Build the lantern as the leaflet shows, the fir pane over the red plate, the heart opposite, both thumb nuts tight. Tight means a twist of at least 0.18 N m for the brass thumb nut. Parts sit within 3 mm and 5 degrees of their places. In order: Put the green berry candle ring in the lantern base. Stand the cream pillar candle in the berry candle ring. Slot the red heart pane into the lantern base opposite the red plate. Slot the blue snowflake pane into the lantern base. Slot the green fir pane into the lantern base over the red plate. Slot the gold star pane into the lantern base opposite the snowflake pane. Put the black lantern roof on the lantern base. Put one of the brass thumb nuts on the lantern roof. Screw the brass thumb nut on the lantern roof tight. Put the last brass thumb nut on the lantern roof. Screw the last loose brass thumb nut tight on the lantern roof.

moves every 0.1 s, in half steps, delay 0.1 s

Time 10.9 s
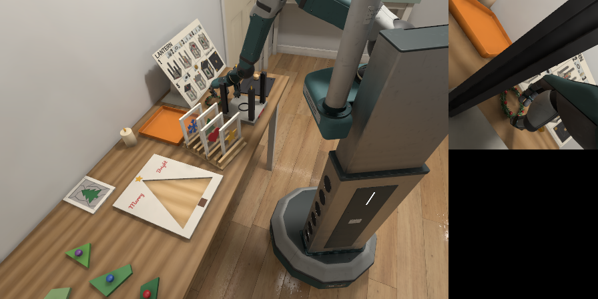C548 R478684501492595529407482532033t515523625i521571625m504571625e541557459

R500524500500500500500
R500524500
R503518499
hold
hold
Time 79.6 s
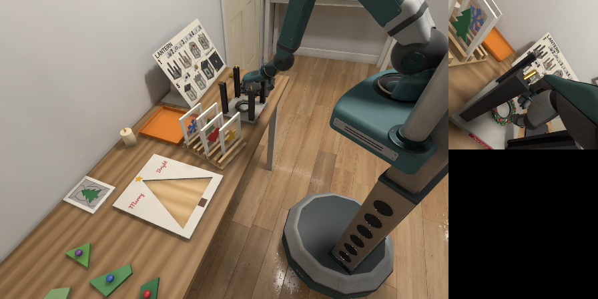C548 R515656477496598519413487548025t515527625i521567625m504567625e569526436

R496400503t500494500i500506500m500505500
R477420513502496496500t500483500i500518500m500517500
R454446524503492495500t500477500i500523500m500520501
R433490533505488494500m500518500
R420526537506486492500
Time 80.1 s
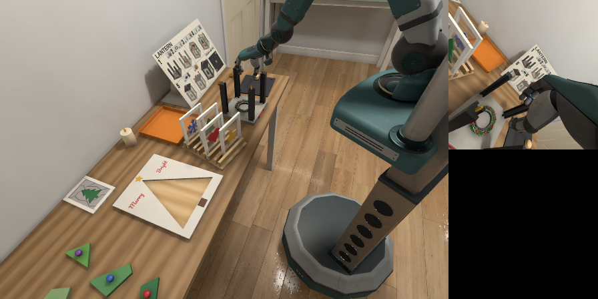C548 R508639480498598520411489544060t515509625i521586626m504584626e576519430

R415544539506484492500
R413544538506484492500
R414544536508484493500
R415544535507486495500
R424540530507488495500
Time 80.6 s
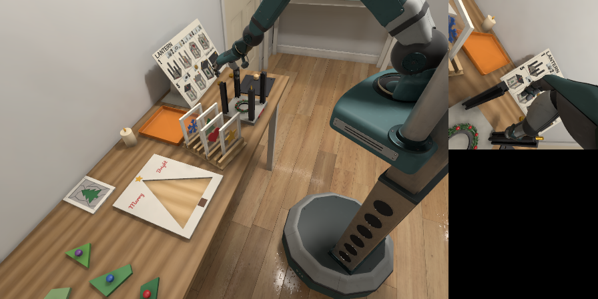C548 R486649491503596526405494530073t515503625i521590626m504591625e560536438

R436534523506488497500
R456524516505492498500
R474514507503496499500
R487506503
hold
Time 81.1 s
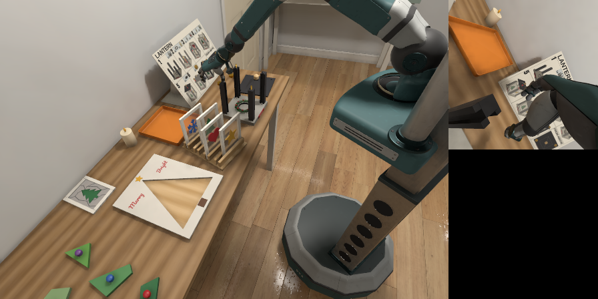C548 R473656496504595530403497523073t515503625i521590626m504591625e554546441

hold
hold
B503500504
B511500514
B522501528
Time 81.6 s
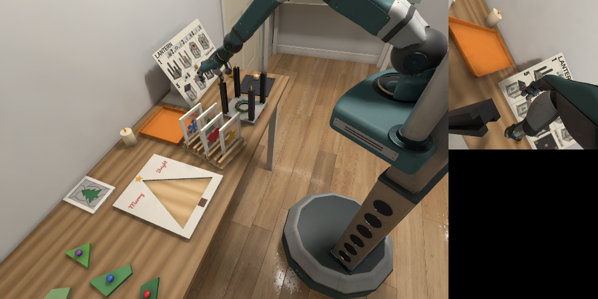C548 R470656494503595530402496521073t515503625i521590626m504591625e552546441

R496502500 B534501542
B544502553
R497502501 B551503562
B556503570
R498502499 B558504571
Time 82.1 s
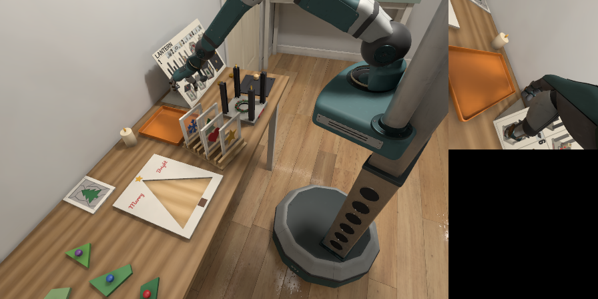C548 R435656478497595530400496500073t515503625i521590626m504591625e526546443

B559504572
B555503567
B549503560
B542502553
B532502539
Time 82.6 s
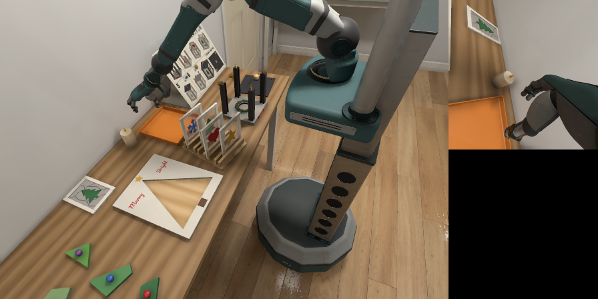C548 R399656450490595528403496476073t515503625i521590626m504591625e496546438

R502498501 B520501524
R504496502 B508501510
R504496502
hold
hold
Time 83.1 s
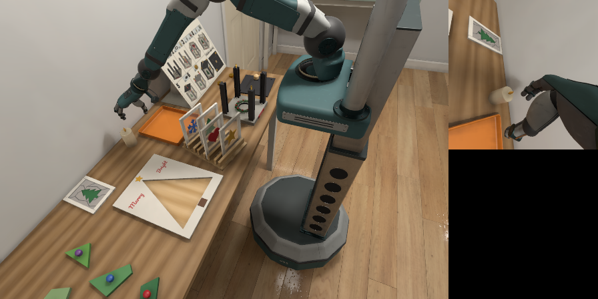C548 R394656445488595528404496472073t515503625i521590626m504591625e491546436

hold
hold
R502500501
hold
hold
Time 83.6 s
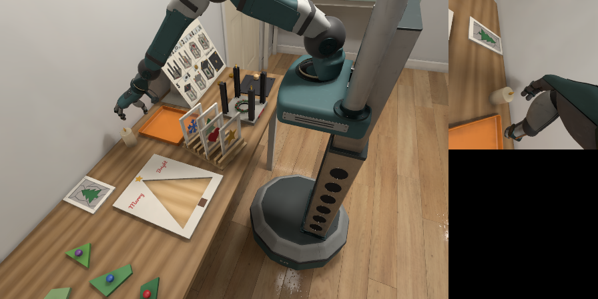C548 R394656444488595528404496472073t515503625i521590626m504591625e491546436

hold
R471514487503494499500 B500500500
R443530475505488498500
R438534472508486497500
R448526475505488498500
R466516483504492500500
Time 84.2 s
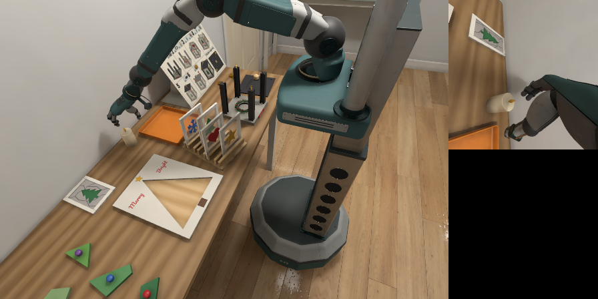C548 R383662440488594531407500465073t515503625i521590626m504591625e485560434

R480510490
R489504494
hold
hold
hold
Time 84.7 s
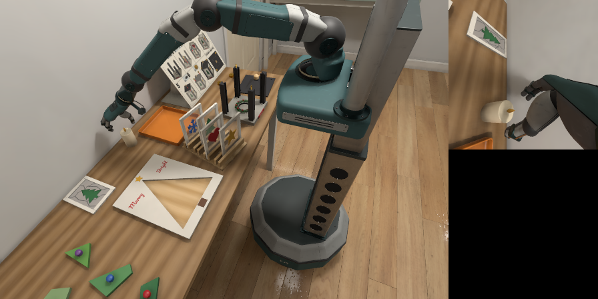C548 R379663438487594531407500462073t515503625i521590626m504591625e484563433

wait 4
R499500502
hold
hold
hold
R503520499
R503540499500498500500
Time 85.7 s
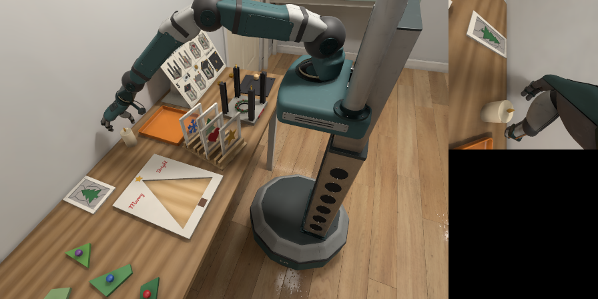C548 R379664438487594531407500462073t515503625i521590626m504591625e484564433

R502542501
R500532500
R500526500500500500500
R500526500
R500524500
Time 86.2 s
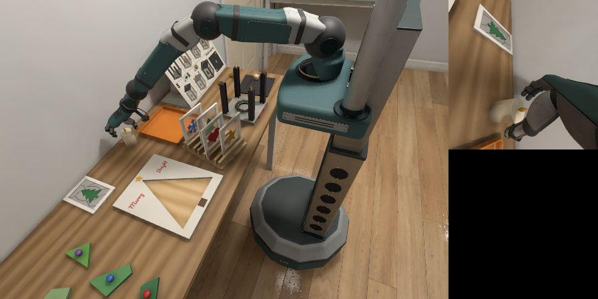C548 R379674438487594532408500462073t515503625i521590626m504591625e482571433

R502522501
R502514501
R500504500
hold
hold
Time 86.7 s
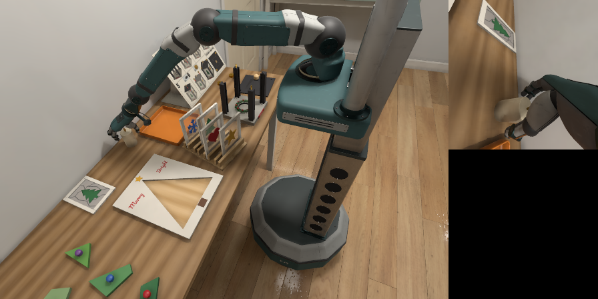C548 R379677438487594532408500462073t515503625i521590626m504591625e482573433

R500500500t500504500i500496500m500495500
hold
Rt500504500i500496500m500495500
Rt500504500i500496500m500495500
Rt500504500i500496500m500495500
Rt500504500i500496500m500495500
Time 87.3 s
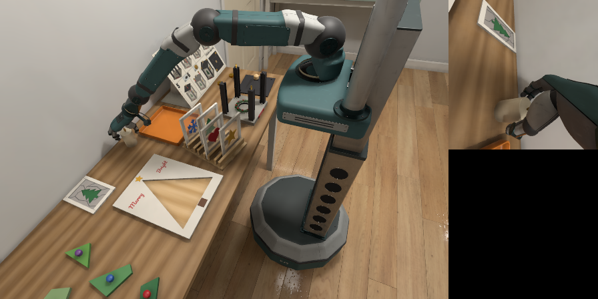C548 R379677438487594532408500462060t515508625i521584626m504583625e482574433

Rt500504500i500495500m500495500
Rt500504500i500495500m500495500
Rt500504500i500495500m500495500
Rt500504500i500495500m500495500
Rt500504500i500495500m500495500
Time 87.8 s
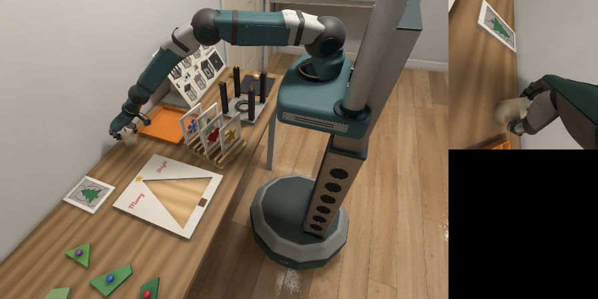C548 R379677438487594532408500462048t515514625i521577626m504576626e482574433

Rt500504500i500495500m500499500
Rt500499500i500498500
Rt500507499i500496499m500497499
Rt501514498i500492498m500494498
Rt501520497i500489498m500493498
hold
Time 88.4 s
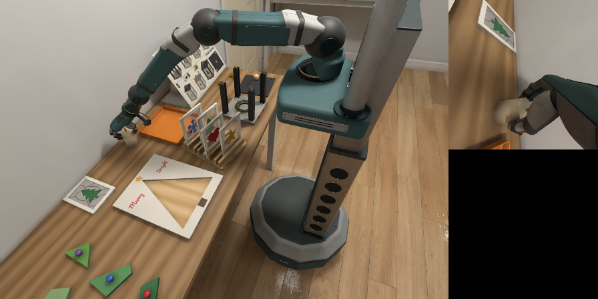C548 R379677438487594532408500462044t515515624i521574625m504574625e482574433

R500492500t501520497i499488498m501492499
R500482500
R500466500
R500448500
R500450500
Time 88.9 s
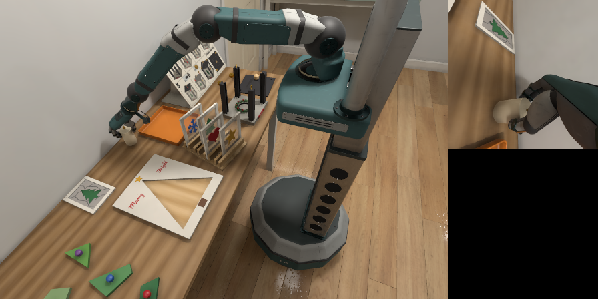C548 R379672438487594532408500462043t515516625i521574625m504574626e483568433

hold
R500494500
hold
hold
R498458495500498500500
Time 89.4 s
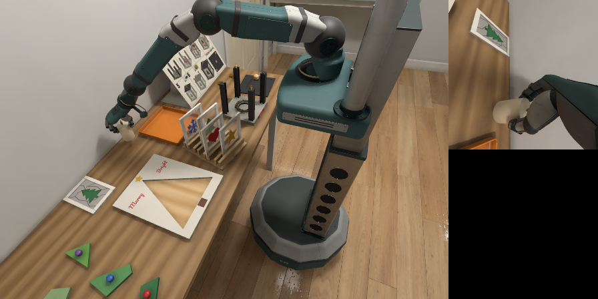C548 R379667438487594532408500462043t515516625i521574625m504574626e483566433

R497416489
R497396485502496501500
R498400486502496501500
R496402487
R494402486500498500500
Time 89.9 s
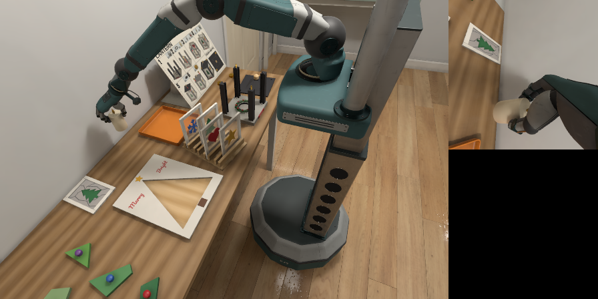C548 R378645435485594532409500459043t515516625i521574625m504574626e489551432

R496412487502498501500
R498428490502498501500
R498450495
R497470496500500500500
R498486499
